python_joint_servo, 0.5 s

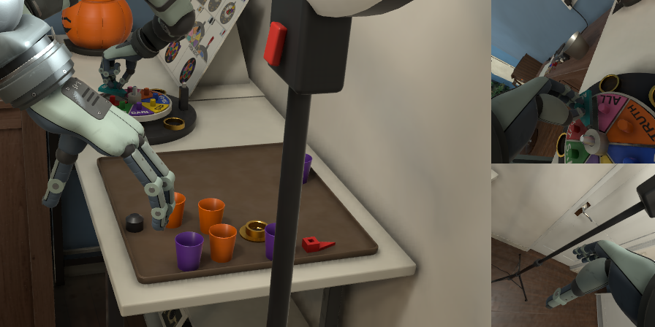R joints 156 -15 -73 107 -73 -24 -2, 425 -366 357, 0 0 -100, 100 0 0, 81, tips 13 -10 103, 18 89 104, 3 90 105, -11 90 102. L joints 125 36 -39 86 42 -47 88, 188 640 74, -18 6 -98, 96 -21 -19, 3, tips 13 -31 104, 21 -47 105, 4 -46 105, -8 -36 47. Torso joints 702. Base. Camera 583 -974 707, -6 90 -44, 99 9 6
right.servo_j([2.724, -0.254, -1.275, 1.864, -1.273, -0.423, -0.029])
right.gripper.move(0.081)
right.move_thumb(0.013, -0.010, 0.103)
right.move_index(0.018, 0.089, 0.104)
right.move_middle(0.003, 0.090, 0.105)
right.move_ring(-0.011, 0.090, 0.102)
left.servo_j([2.177, 0.620, -0.680, 1.501, 0.736, -0.821, 1.538])
left.gripper.move(0.003)
left.move_thumb(0.013, -0.031, 0.104)
left.move_index(0.021, -0.047, 0.105)
left.move_middle(0.004, -0.046, 0.105)
left.move_ring(-0.008, -0.036, 0.047)
torso.move(0.702)
base.move(0.000, 0.000, 0.000)

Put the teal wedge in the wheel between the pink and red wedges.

left.servo_j([2.128, 0.634, -0.645, 1.464, 0.747, -0.845, 1.575])
left.gripper.move(0.000)
left.move_thumb(0.014, -0.041, 0.101)
left.move_index(0.019, -0.039, 0.102)
left.move_middle(0.004, -0.042, 0.102)
